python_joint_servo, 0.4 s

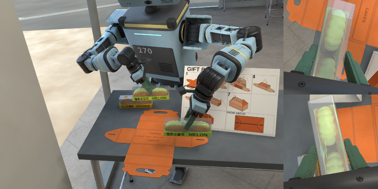R joints 91 10 -73 105 -96 80 -26, 354 105 159, -21 44 -87, 90 43 0, 50. L joints 126 62 -115 84 -62 63 -56, 552 380 152, 14 -39 -91, -93 -36 1, 50. Torso joints 441. Base. Camera 1326 672 732, -74 -47 -47, -50 86 -9
right.servo_j([1.581, 0.181, -1.280, 1.839, -1.667, 1.402, -0.449])
right.gripper.move(0.050)
left.servo_j([2.194, 1.091, -2.004, 1.473, -1.080, 1.098, -0.979])
left.gripper.move(0.050)
torso.move(0.441)
base.move(0.000, 0.000, 0.000)

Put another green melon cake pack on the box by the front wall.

right.servo_j([1.586, 0.181, -1.277, 1.843, -1.665, 1.404, -0.445])
right.gripper.move(0.044)
left.servo_j([2.222, 0.950, -2.034, 1.595, -1.125, 0.985, -0.767])
left.gripper.move(0.044)
torso.move(0.440)
